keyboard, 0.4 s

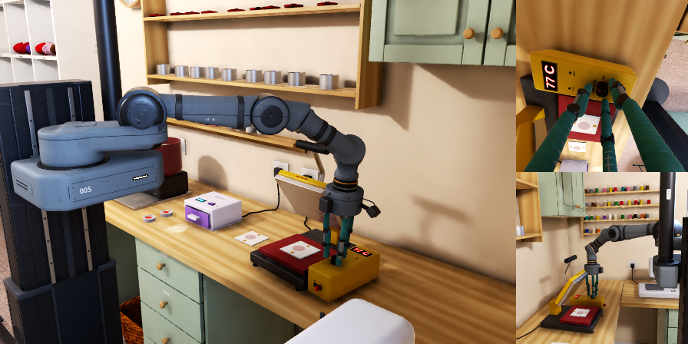R 213 569 1155, -6 100 6, 7 6 -100, 40. Base. Camera 1459, 0 28 96, 100 0 0

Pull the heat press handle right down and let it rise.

> d2 r14 z6
